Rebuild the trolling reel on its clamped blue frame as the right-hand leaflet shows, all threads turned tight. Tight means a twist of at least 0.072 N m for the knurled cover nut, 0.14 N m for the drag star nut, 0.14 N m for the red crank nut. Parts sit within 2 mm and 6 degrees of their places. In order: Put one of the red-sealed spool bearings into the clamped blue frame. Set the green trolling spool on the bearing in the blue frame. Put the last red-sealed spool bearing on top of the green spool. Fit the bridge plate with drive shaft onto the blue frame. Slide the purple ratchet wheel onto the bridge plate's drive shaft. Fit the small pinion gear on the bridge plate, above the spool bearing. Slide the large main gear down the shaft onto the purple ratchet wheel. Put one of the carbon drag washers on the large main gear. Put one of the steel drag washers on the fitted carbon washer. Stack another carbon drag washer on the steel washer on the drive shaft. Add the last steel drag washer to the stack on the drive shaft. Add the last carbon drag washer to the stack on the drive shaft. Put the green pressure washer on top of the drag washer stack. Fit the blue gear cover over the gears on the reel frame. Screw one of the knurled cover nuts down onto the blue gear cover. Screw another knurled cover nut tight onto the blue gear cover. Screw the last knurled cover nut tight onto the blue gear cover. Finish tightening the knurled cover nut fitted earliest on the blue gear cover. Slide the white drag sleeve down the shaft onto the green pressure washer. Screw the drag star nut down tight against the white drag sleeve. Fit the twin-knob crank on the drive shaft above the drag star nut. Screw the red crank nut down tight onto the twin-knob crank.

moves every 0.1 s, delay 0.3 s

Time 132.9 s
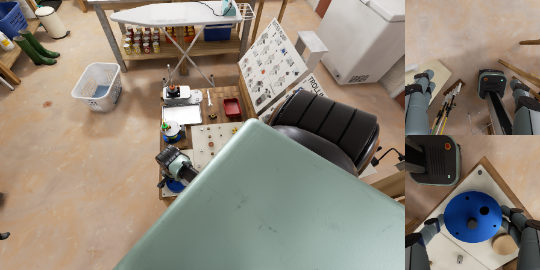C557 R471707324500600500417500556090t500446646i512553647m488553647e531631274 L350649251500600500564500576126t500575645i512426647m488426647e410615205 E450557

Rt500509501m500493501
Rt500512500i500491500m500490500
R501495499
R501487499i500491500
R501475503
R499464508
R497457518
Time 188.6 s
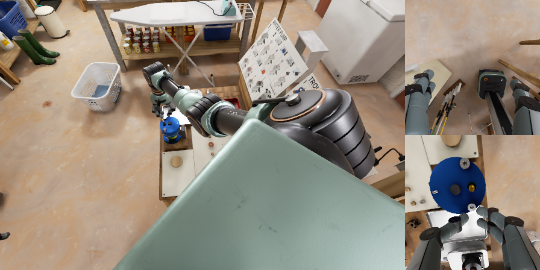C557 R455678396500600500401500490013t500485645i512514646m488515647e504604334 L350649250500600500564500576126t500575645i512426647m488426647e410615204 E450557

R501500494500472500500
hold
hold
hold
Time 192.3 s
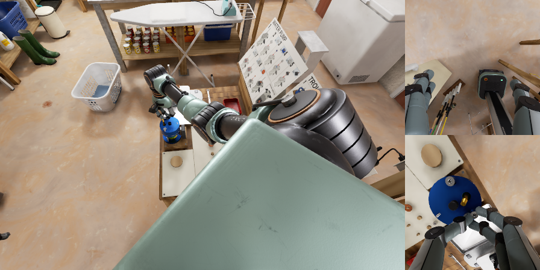C557 R456678393500600500409500542000t500493644i512513646m488499643e507609332 L350649250500600500564500576126t500575645i512426647m488426647e410615204 E450557

Rt500505498i500495498m500498499
Rt500499500i500501500m500501500
Rt500498500i500502500m500502500
R501499498t500498499i500503500m500504500
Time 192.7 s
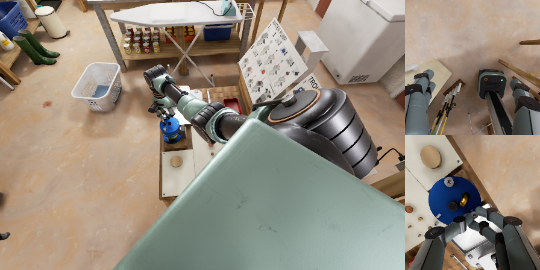C557 R456678393499600500410500543000t500491645i512513647m488499643e507609332 L350649250500600500564500576126t500575645i512426647m488426647e410615205 E450557

Rt500497499i500504500m500505500
Rt500494500i500505500m500511502
Rt500493501i500502500m500512503
Rt500496501i500499500m500510503
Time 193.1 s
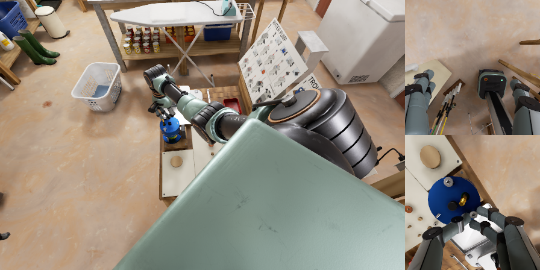C557 R456678393499600500410500543004t500488644i512516647m488503643e507609332 L350649250500600500564500576126t500575645i512426647m488426647e410615204 E450557

Rm500506502
R501499500500497500500i500498500
R501499500500485500500m500502501
R500499500500471500500
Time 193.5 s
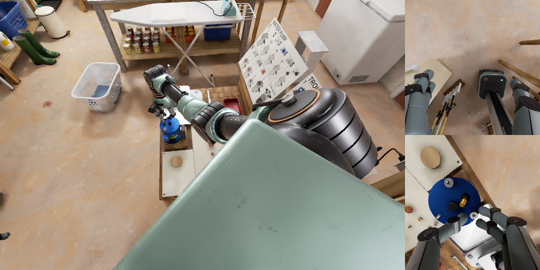C557 R456678393500600500410500543016t500483645i512518647m488514646e507609332 L350649250500600500564500576126t500575645i512426647m488426647e410615205 E450557

R500499500501463500500
R499499500501461500500
R499499500500461500500
R499499500500461500500
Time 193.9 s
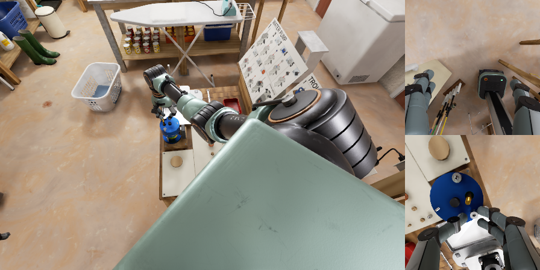C557 R456678393500600500400500510016t500483645i512517647m488516647e507609332 L350649250500600500564500576126t500575645i512426647m488426647e410615205 E450557

R499499499500461500500
R499499499500464500500
R500499499500478500500
R501499499500491500500
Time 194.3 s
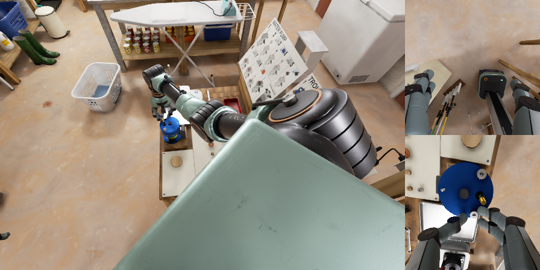C557 R455678393500600500414500449016t500483645i512517647m488516647e506608332 L350649250500600500564500576126t500575645i512426647m488426647e410615204 E450557

hold
Rt500499500
hold
hold
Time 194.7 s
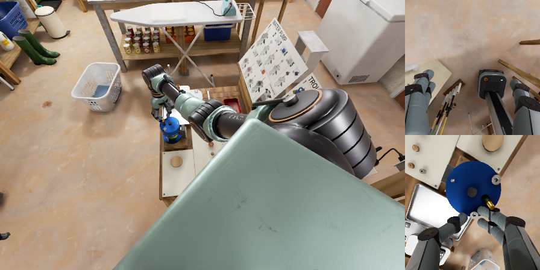C557 R455678393500600500422500438017t500482645i512517647m488516647e505607332 L350649250500600500564500576126t500575645i512426647m488426647e410615205 E450557

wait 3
Rt500504500i500495500m500495500
hold
Rt500504500i500495500m500494500
Rt500504500i500500499m500494500
R502499500t500504501i500501500m500494500
Rt500504501m500494500
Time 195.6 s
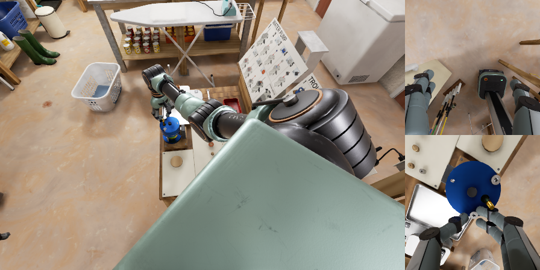C557 R455678393500600500422500438010t500486645i512514647m488512647e505607333 L350649250500600500564500576126t500575645i512426647m488426647e410615205 E450557

Rt500505500
Ri500498499m500499499
Rt500508496i500492497m500494497
Rt500515492i500485494m500489494
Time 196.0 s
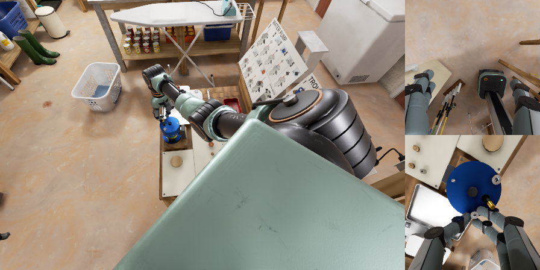C557 R455678394500600500422500438003t500490646i512516647m488505647e505607333 L350649250500600500564500576126t500575645i512426647m488426647e410615205 E450557

Rt500520488i500481492m500485492
Rt500514493i500486495m500491496
Rt500507496i500490497m500497499
Rt500507497
hold
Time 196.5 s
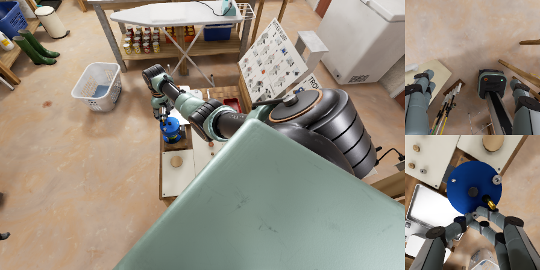C557 R455678394500600500422500438000t500493645i512515646m488499644e505607332 L350649250500600500564500576126t500575645i512426647m488426647e410615204 E450557

Ri500491497
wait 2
R501499499501507500500
R501499499501514500500
R501499499500517500500
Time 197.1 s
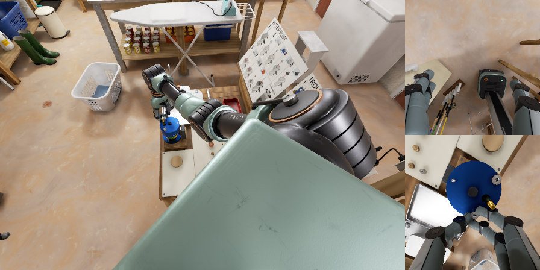C557 R455678394500600500422500438000t500492645i512514647m488500644e505607332 L350649250500600500564500576126t500575645i512426647m488426647e410615204 E450557

R502499499500517500500
R502499499500517500500
R502499499500517500500
R502499499500517500500t500511495i500490497m500495498
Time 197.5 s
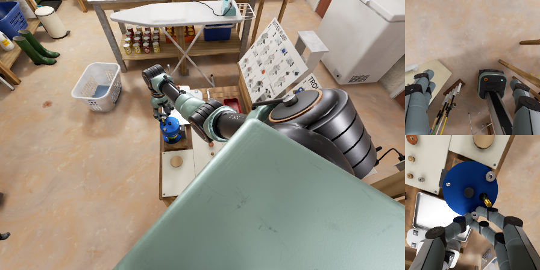C557 R455678394500600500410500457000t500492645i512514647m488500644e505608332 L350649250500600500564500576126t500575645i512426647m488426647e410615205 E450557

R502499499500517500500t500513494i500488496m500494497
R501499499500513500500t500515492i500486495m500492496
R501499499500497500500t500516492i500485494
Rm500492496
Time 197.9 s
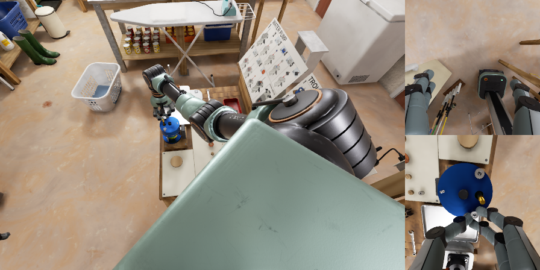C557 R456678394500600500402500480000t500492645i512514647m488499644e506608332 L350649250500600500564500576126t500575645i512426647m488426647e410615205 E450557

hold
hold
hold
R501499499501506500500t500517490i500483493m500491495
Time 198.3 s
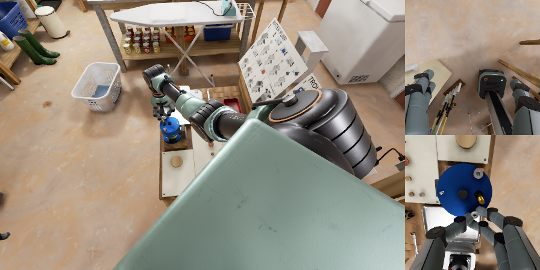C557 R456678394500600500403500477000t500493645i512514647m488499644e506608332 L350649250500600500564500576126t500575645i512426647m488426647e410615205 E450557

R501499499501512500500t500519489i500482492m500489494
R501499498500515500500
R501499499500514500500m500490494
R501499499500509500500
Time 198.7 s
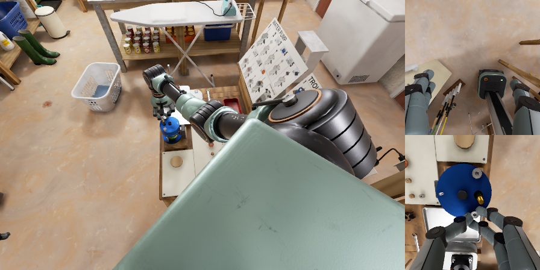C557 R456678394500600500401500485000t500493645i512514647m488498644e506608332 L350649250500600500564500576126t500575645i512426647m488426647e410615205 E450557

hold
hold
R501498499t500515492i500486494m500493496
R501496499t500505498i500495499m500497499
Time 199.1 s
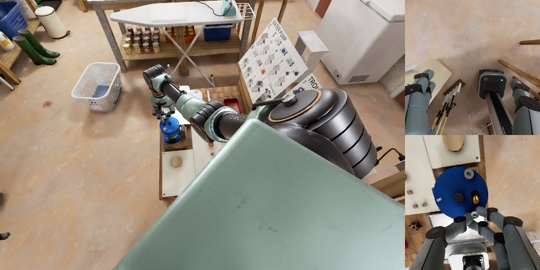C557 R456678393500600500400500498000t500493645i512514646m488498644e506608332 L350649250500600500564500576126t500575645i512426647m488426647e410615205 E450557

R503487499500503500500t500499500i500501500m500501500
R506477499500506500500t500498500i500502500m500502500
R516476501501510500500t500497499i500502499m500503499
R528486501500515500500t500491500i500509500m500512500
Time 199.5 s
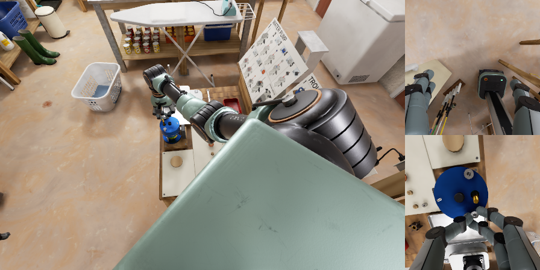C557 R456676393500600500400500499000t500492645i512515647m488499644e507609332 L350649250500600500564500576126t500575645i512426647m488426647e410615204 E450557

R542500503500523500500t500489501m500513502
R550512505500529501500t500491501i500504500m500516503
R551522505500534501500i500499500m500511502
R546527504499535500500
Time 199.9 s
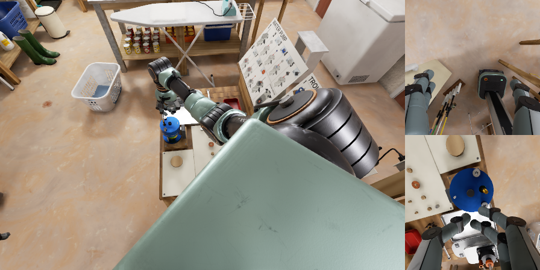C557 R466671394500600501402500521013t500484645i512521647m488508644e518612332 L350649250500600500564500576126t500575645i512426647m488426647e410615205 E450557

R543531504499535500500t500499500m500504501
R541535503500535500500m500502500
R537540502500533500500
R533543502500530500500
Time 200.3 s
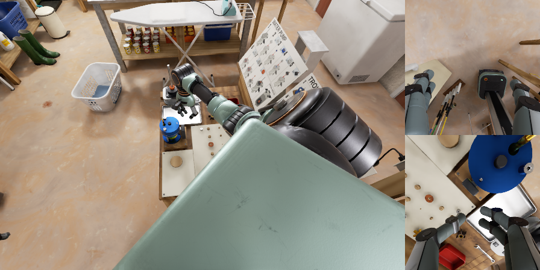C557 R486682397500600500425500566023t500480646i512521647m488519646e533615332 L350649250500600500564500576126t500575645i512426647m488426647e410615204 E450557

R522537502501521500500
R512528500501513500500
R504514499501506500500
hold
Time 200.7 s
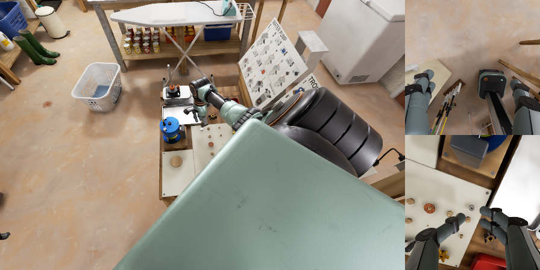C557 R499699398500600500458500591024t500479646i512520647m488520646e536615332 L350649251500600500564500576126t500575645i512426647m488426647e410615205 E450557

hold
hold
R500505499
R499510499
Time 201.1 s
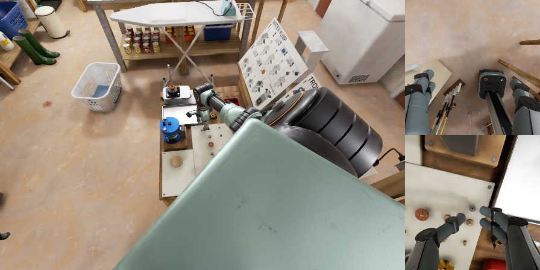C557 R500703398500600500463500593024t500479646i512520647m488520646e535615332 L350649251500600500564500576126t500575645i512426647m488426647e410615205 E450557

R499512499
R500510499
R500506498
R500502498
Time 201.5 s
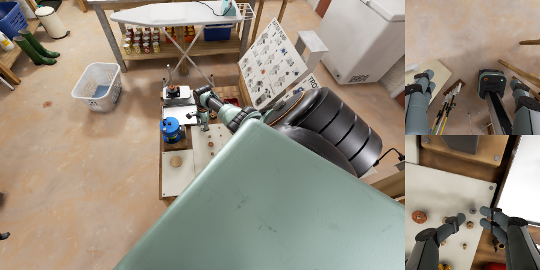C557 R500707398500600500463500593024t500479646i512520647m488520646e532614333 L350649250500600500564500576126t500575645i512426647m488426647e410615205 E450557

hold
R501499499
hold
hold
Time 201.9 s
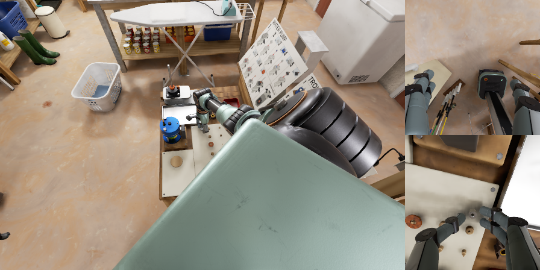C557 R500709398500600500463500593024t500479646i512520647m488520646e530614333 L350649251500600500564500576126t500575645i512426647m488426647e410615205 E450557

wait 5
Rt500505500i500495500m500496500
hold
Rt500505500i500495500m500496500
Rt500505500i500495500m500496500
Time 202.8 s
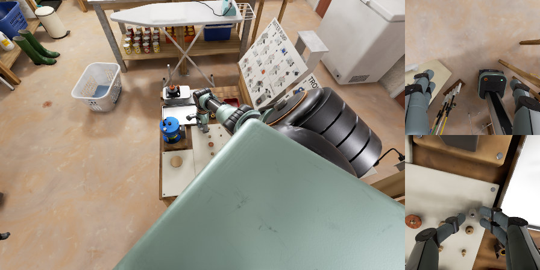C557 R500709398500600501463500593023t500479646i512520647m488520646e530614333 L350649250500600500564500576126t500575645i512426647m488426647e410615205 E450557

Rt500505500i500495500m500496500
Rt500505500i500495500m500496500
Rt500505500i500494500m500495500
Rt500500499i500499499m500495500
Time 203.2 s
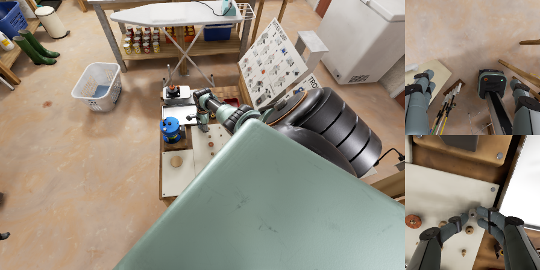C557 R500709398500600500463500593011t500486646i512514647m488515646e530614333 L350649250500600500564500576126t500575645i512426647m488426647e410615205 E450557

Rt500499499m500495500
Ri500500499m500495500
Rm500495500
R500498498t500504499i500497499m500499499
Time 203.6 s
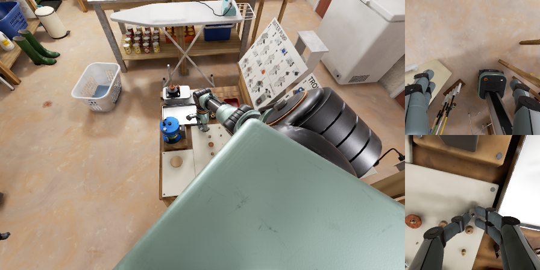C557 R500709398500600501463500593006t500488646i512512647m488509647e530614333 L350649251500600500564500576126t500575645i512426647m488426647e410615205 E450557

Rt500506498i500495498m500499498
hold
Ri500494498
hold
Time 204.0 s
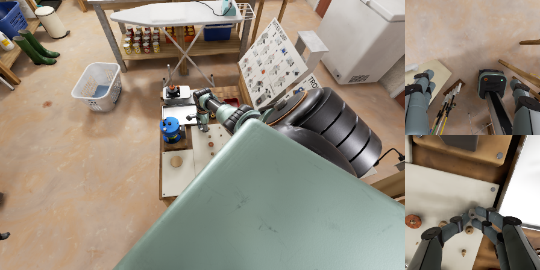C557 R500709398500600501463500593004t500488645i512512647m488505646e530614333 L350649250500600500564500576126t500575645i512426647m488426647e410615205 E450557

R501495499
R500488499
R500476499499503500500
R497463498499507501500
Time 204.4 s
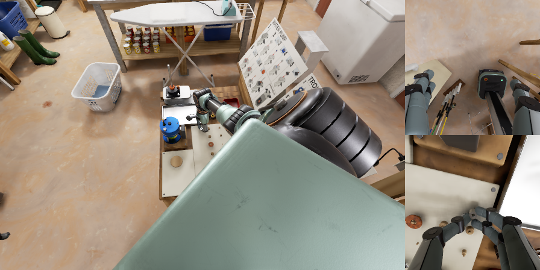C557 R500709398500600500463500593002t500489645i512512647m488505645e531614333 L350649250500600500564500576126t500575645i512426647m488426647e410615205 E450557

R493453495500510501500
R485447491500514500500
R475448488500516500500
R465453484499518500500
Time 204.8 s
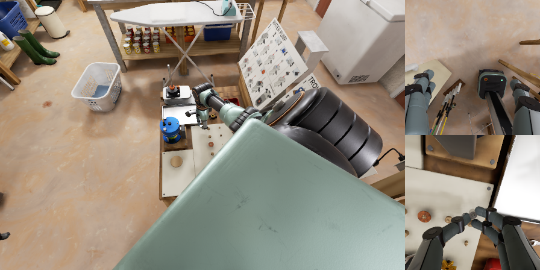C557 R499697397500600500469500595002t500489645i512512647m488505645e539615331 L350649250500600500564500576126t500575645i512426647m488426647e410615204 E450557

R458463481499517500500
R453473478499515500500
R459487481500511500500
R469497485500507500500
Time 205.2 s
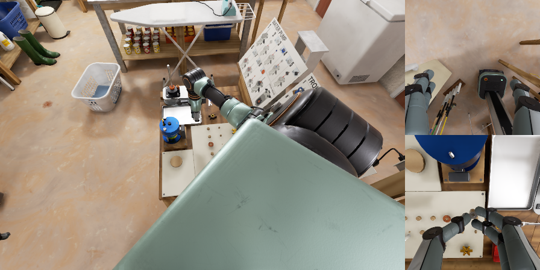C557 R487677392499600500492500600002t500489645i512512647m488505645e536616330 L350649251500600500564500576126t500575645i512426647m488426647e410615205 E450557

R484502491500504500500
R495501496
hold
hold
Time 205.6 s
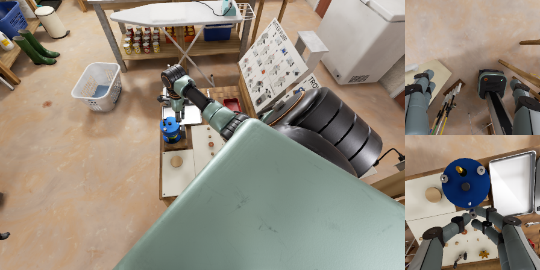C557 R472673385500600500506500600002t500489645i512512647m488505645e526618327 L350649251500600500564500576126t500575645i512426647m488426647e411615205 E450557

hold
hold
hold
R501500500
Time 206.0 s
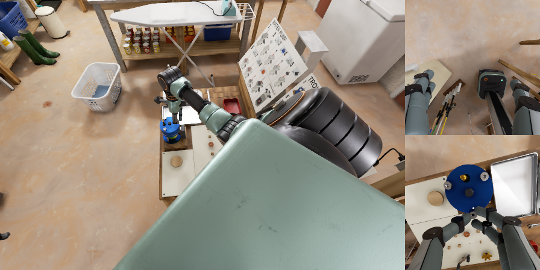C557 R471673385500600500507500600002t500489645i512512647m488505645e526618326 L350649250500600500564500576126t500575645i512426647m488426647e410615205 E450557

hold
hold
hold
R501500499502500500500
